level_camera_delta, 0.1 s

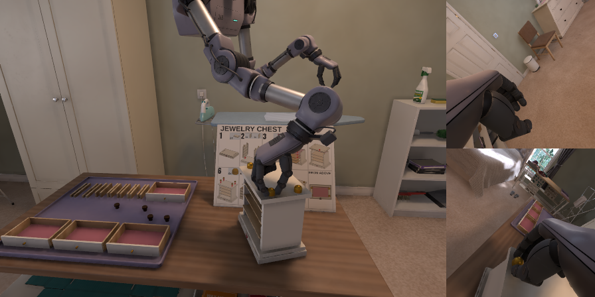R 109 301 526, 1 100 -1, -100 1 3, 11, tips 14 33 124, 22 59 125, 5 58 125, -12 43 55, -28 40 51. L 490 138 1206, 12 99 0, -82 10 56, 25, tips 15 -27 124, 22 -67 125, 5 -66 125, -13 -67 122, -32 -68 110. Base. Camera 1329, -1 35 94, 100 2 0

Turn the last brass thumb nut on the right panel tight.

R500498501500516501489t503515494i499491497m500491496r500499501l500500500 L500500500500500500501t500500500i500500501m500500500r500500500l500500500 B500500500
